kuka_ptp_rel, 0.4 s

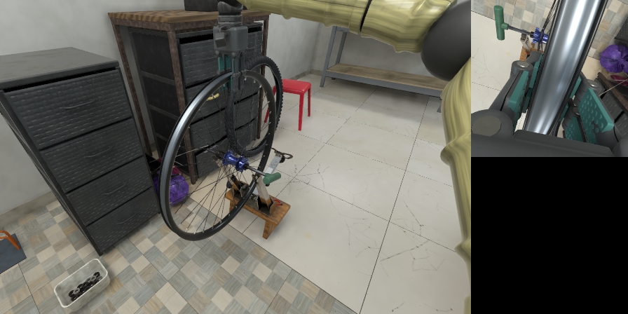R joints 123 19 76 73 -59 -98 -91, 809 -2 833, -1 -2 -100, 60 80 -2, 29. Torso joints 175. Base. Head -1 35. Camera 139 -2 1040, 81 -1 -58, -2 -100 0

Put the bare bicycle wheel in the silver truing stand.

PTP_REL {A1 -0.34, A2 0.00, A3 -0.84, A4 -2.32, A5 -0.37, A6 -0.20, A7 -2.22}
GRIP(0.0)
